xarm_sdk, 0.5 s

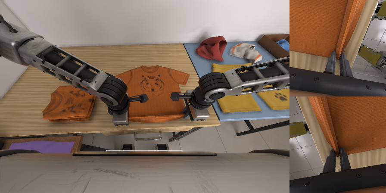R 273 -188 815, 0 0 -100, 100 6 0, 12. L 257 83 814, 0 0 -100, -100 -5 0, 12. Base. Head 0 58. Camera 108 0 1234, 53 0 -85, 0 -100 0
right.set_servo_cartesian([273.5, -188.1, 814.5, 180.0, -0.1, 93.3])
right.set_gripper_position(96)
left.set_servo_cartesian([256.8, 83.0, 814.5, -179.8, -0.3, -86.9])
left.set_gripper_position(94)
base.move(0.0, 0.0, 0.0)
head.move(0.0, 58.1)

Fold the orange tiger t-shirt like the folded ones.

right.set_servo_cartesian([273.6, -188.9, 820.5, 180.0, -0.1, 93.2])
right.set_gripper_position(50)
left.set_servo_cartesian([258.4, 83.1, 820.5, -179.8, 0.2, -86.9])
left.set_gripper_position(47)
base.move(0.1, 0.0, 0.0)
